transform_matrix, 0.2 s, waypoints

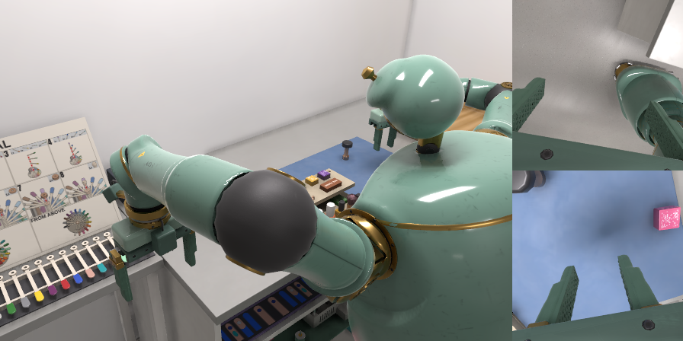R 479 -445 96, 0 1 -100, -24 -97 -1, 45. L 328 437 217, 0 0 -100, 0 -100 0, 110. Base. Camera -184 672 745, 64 -56 -52, -66 -75 0
right matrix: 0.970 -0.242 -0.001 0.479 -0.242 -0.970 0.009 -0.445 -0.003 -0.008 -1.000 0.096; gripper: 0.045
left matrix: 1.000 0.000 -0.002 0.328 0.000 -1.000 -0.001 0.437 -0.002 0.001 -1.000 0.217; gripper: 0.110
base: 0.000 0.000 0.000

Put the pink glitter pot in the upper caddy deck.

right matrix: 0.961 -0.276 -0.001 0.472 -0.276 -0.961 -0.002 -0.531 0.000 0.003 -1.000 0.071
left matrix: 1.000 0.001 0.000 0.328 0.001 -1.000 0.000 0.438 0.000 0.000 -1.000 0.217
